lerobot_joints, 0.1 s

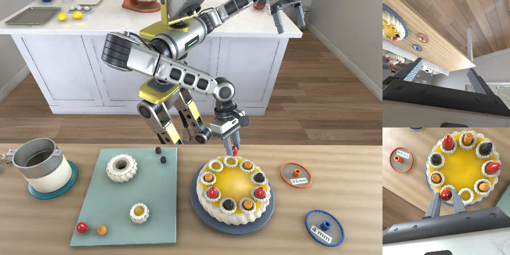R joints -32 128 23 109 -82 54 58, 479 -348 133, 36 -10 -93, -28 -96 0, 27. L joints 125 38 -81 96 -82 85 -142, 480 105 385, 56 -26 -79, 42 91 0, 110. Torso joints 371. Camera 599 -831 692, -36 62 -70, 86 51 1
{"right_j1.pos": -31.6, "right_j2.pos": 128.1, "right_j3.pos": 23.0, "right_j4.pos": 108.9, "right_j5.pos": -82.4, "right_j6.pos": 54.3, "right_j7.pos": 57.5, "right_grip.pos": 25, "left_j1.pos": 124.7, "left_j2.pos": 38.0, "left_j3.pos": -81.3, "left_j4.pos": 96.1, "left_j5.pos": -81.9, "left_j6.pos": 85.4, "left_j7.pos": -141.7, "left_grip.pos": 100, "t1.pos": 371.4}

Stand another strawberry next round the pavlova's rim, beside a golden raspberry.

{"right_j1.pos": -32.0, "right_j2.pos": 128.0, "right_j3.pos": 22.6, "right_j4.pos": 109.1, "right_j5.pos": -83.1, "right_j6.pos": 53.6, "right_j7.pos": 57.9, "right_grip.pos": 24, "left_j1.pos": 124.7, "left_j2.pos": 38.0, "left_j3.pos": -81.3, "left_j4.pos": 96.0, "left_j5.pos": -81.9, "left_j6.pos": 85.4, "left_j7.pos": -141.7, "left_grip.pos": 100, "t1.pos": 371.4}
